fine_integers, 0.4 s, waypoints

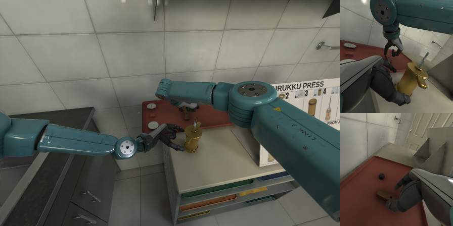R 668 -193 46, 40 -9 -91, -21 -98 0, 23, tips 16 20 124, 15 73 125, 6 43 74. L 484 -115 56, -22 -88 -42, -97 25 -1, 52, tips 15 -1 124, 15 -93 125, 6 -43 74. Base. Head -10 40. Camera 184 -15 455, 75 -13 -64, -17 -98 0
66820,-19338,4642,30130,-3193,6417,2346,1561,1984,12412,1507,7323,12512,609,4338,7390,48364,-11504,5564,12933,-16693,8322,5187,1493,-102,12433,1549,-9263,12506,640,-4315,7439,0,0,0,-1749,6987

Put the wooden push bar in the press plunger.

67184,-19395,1994,30124,-3192,6447,2213,1470,2117,12467,1535,7277,12489,611,4353,7455,48362,-11502,5563,12931,-16692,8322,5218,1513,-58,12433,1542,-9270,12502,641,-4317,7452,2,-1,0,-1743,6988
